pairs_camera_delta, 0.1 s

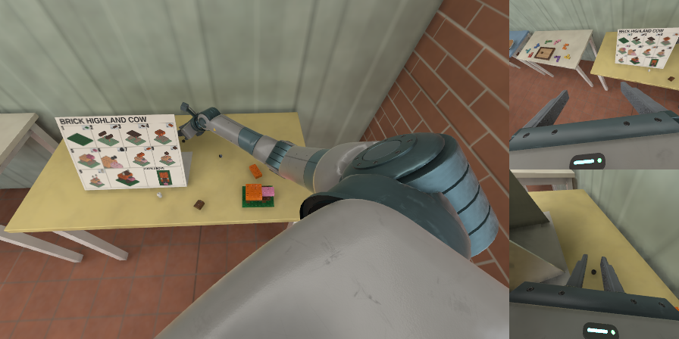R -346 -176 974, -70 5 71, 47 -72 51, 32. L -569 142 125, -44 -1 90, 86 -28 42, 128. Base. Head -43 55. Camera 779, 0 -57 -82

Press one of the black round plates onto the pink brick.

R: position x=-2 y=+4 z=+11 rotation rx=+0.3 ry=+0.3 rz=+0.4 | L: position x=+1 y=+0 z=+0 rotation rx=+0.0 ry=-0.1 rz=+0.1 | base forward=+0 left=+0 turn_left=+0.0 | head pan=+0.2 tilt=+0.0
